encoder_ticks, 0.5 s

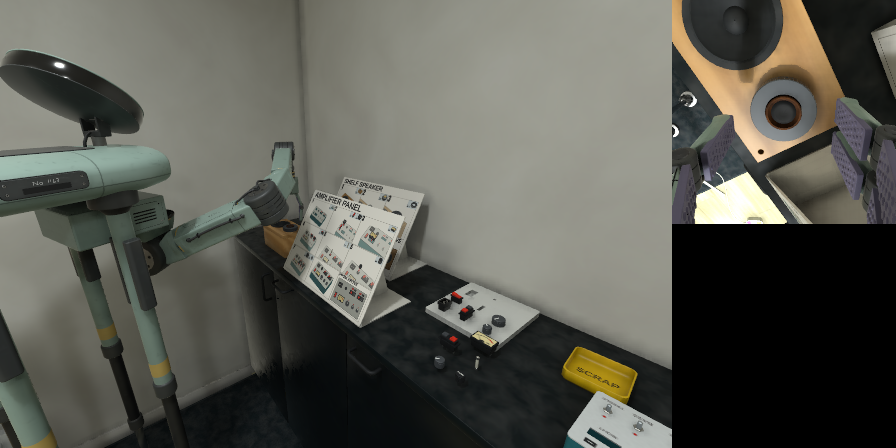R joints 67 111 -72 97 -67 103 -2, 687 -112 149, 1 0 -100, 62 -78 0, 72. Torso joints 599. Base. Camera -205 -878 509, 80 50 -32, 52 -85 -2
2809,3308,1227,3154,1291,3224,2026,72,599,0,0,2048

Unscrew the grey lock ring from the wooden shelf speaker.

2812,3288,1204,3179,1273,3205,2034,72,599,0,0,2048
